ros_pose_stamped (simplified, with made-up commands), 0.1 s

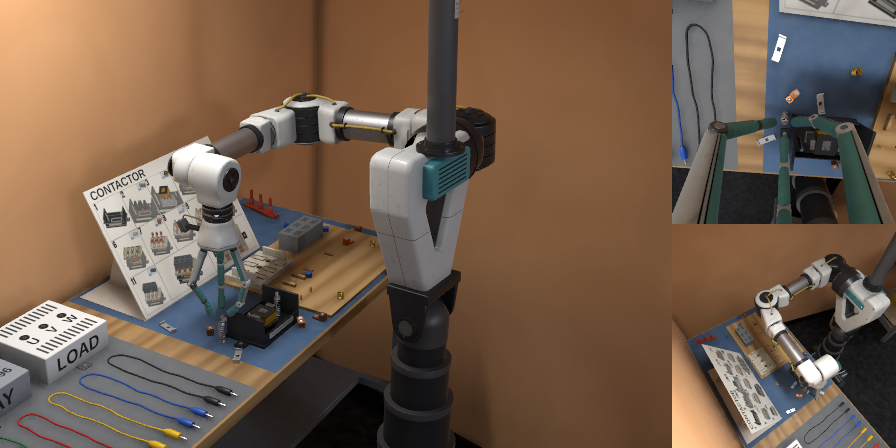R 366 189 897, 0 0 -100, -33 -94 0, 26, tips 0 -19 199, 17 10 199, -17 10 200. Base. Camera -804 1457 1886, 52 -74 -42, -81 -58 2
pose: {position: {x: 0.3656, y: 0.1890, z: 0.8973}, orientation: {x: 0.986, y: -0.168, z: -0.001, w: 0.000}}
gripper: {position: 0.0263}
thumb: {thumb_x: 0.0000, thumb_y: -0.0192, thumb_z: 0.1992}
index: {index_x: 0.0169, index_y: 0.0099, index_z: 0.1995}
middle: {middle_x: -0.0170, middle_y: 0.0101, middle_z: 0.1995}
base: {forward: 0.0000, left: 0.0000, turn_left: 0.000}

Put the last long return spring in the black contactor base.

pose: {position: {x: 0.3658, y: 0.1876, z: 0.8801}, orientation: {x: 0.986, y: -0.168, z: 0.000, w: -0.002}}
thumb: {thumb_x: 0.0000, thumb_y: -0.0184, thumb_z: 0.1992}
index: {index_x: 0.0169, index_y: 0.0100, index_z: 0.1995}
middle: {middle_x: -0.0169, middle_y: 0.0099, middle_z: 0.1997}
